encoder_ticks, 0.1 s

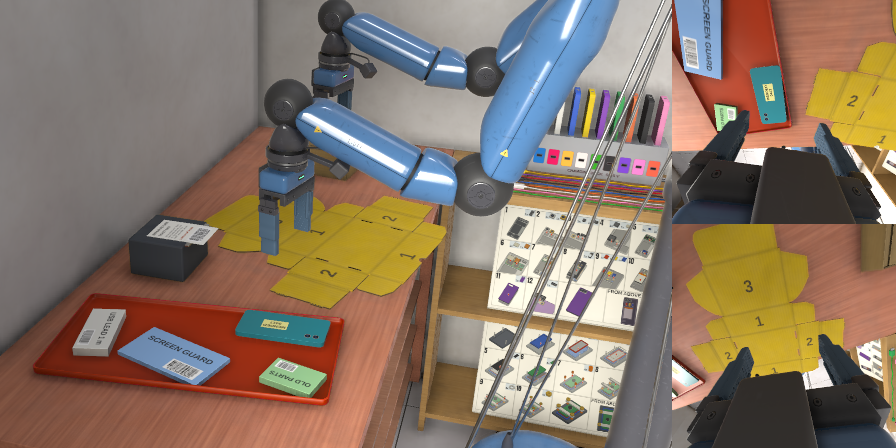R joints -15 36 76 0 -111 15, 614 -76 222, 0 0 -100, 0 -100 0, 94. L joints 17 12 103 0 -115 -17, 478 339 166, 0 0 -100, 0 -100 0, 94. Torso joints 774. Base. Camera -100 1321 725, 40 -81 -43, -89 -46 4
1879,2454,2909,2048,780,2217,94,2245,2184,3217,2048,743,1851,94,774,0,0,2048

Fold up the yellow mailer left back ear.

1879,2454,2909,2048,781,2217,94,2245,2185,3216,2048,743,1851,94,774,0,0,2048
